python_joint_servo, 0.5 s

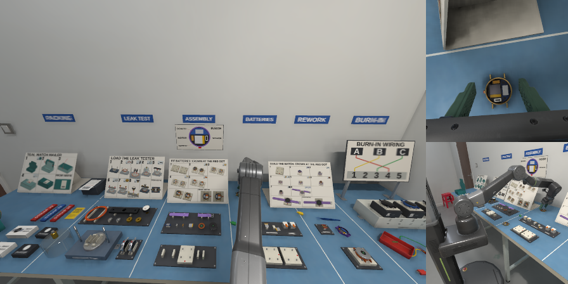R joints -4 76 27 26 81 78, 785 93 38, -8 43 -90, 98 19 0, 66. Torso joints 460. Base. Camera -77 28 742, 89 28 -36, 30 -96 0
arm.servo_j([-0.075, 1.320, 0.470, 0.457, 1.420, 1.370])
arm.gripper.move(0.066)
torso.move(0.460)
base.move(0.000, 0.000, 0.000)

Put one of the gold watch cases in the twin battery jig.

arm.servo_j([-0.075, 1.338, 0.471, 0.459, 1.401, 1.360])
